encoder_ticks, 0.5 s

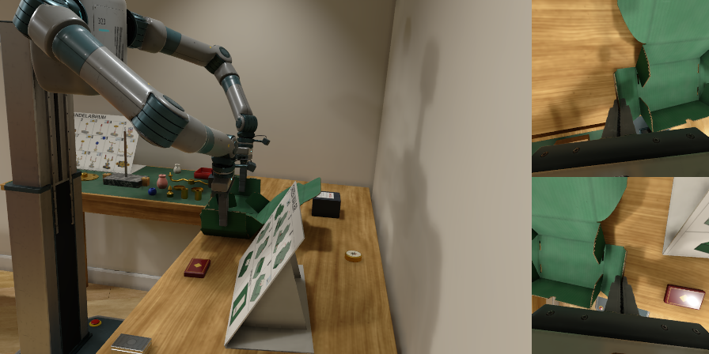R joints 60 20 -100 95 60 -64 79, 493 7 90, -1 18 -98, 5 -98 -18, 2. L joints 71 60 -119 101 76 -40 49, 472 380 90, 1 -18 -98, 5 -98 18, 2. Torso joints 915. Base. Camera 821 -1318 610, -14 95 -26, 98 16 6
2725,2270,908,3130,2734,1321,2946,2,2859,2732,692,3193,2914,1590,2600,2,915,0,0,2048

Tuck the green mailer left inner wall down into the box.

2719,2266,906,3117,2729,1324,2942,60,2851,2725,692,3181,2912,1594,2600,0,915,0,0,2048
